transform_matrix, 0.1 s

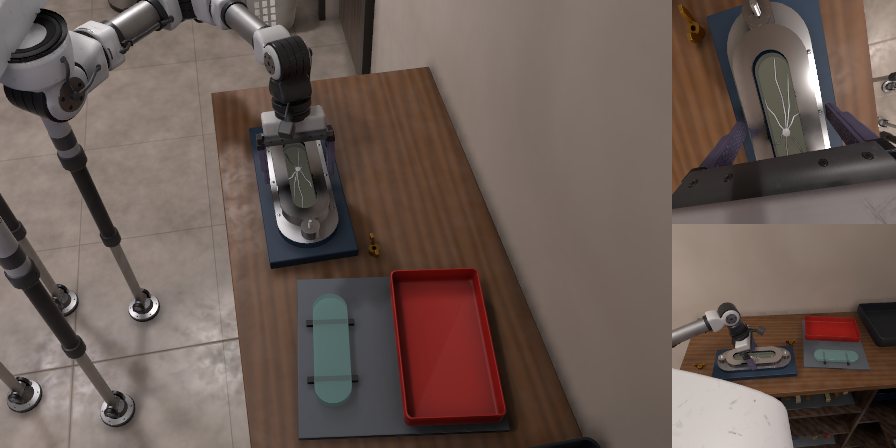R 663 6 56, 9 -29 -95, -96 -28 0, 110. Camera 813 -803 990, -6 60 -80, 99 10 1
matrix: 0.268 -0.959 0.089 0.663 -0.915 -0.283 -0.287 0.006 0.300 -0.005 -0.954 0.056; gripper: 0.110

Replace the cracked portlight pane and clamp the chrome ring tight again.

matrix: 0.269 -0.959 0.089 0.663 -0.915 -0.283 -0.287 0.006 0.300 -0.005 -0.954 0.056; gripper: 0.070
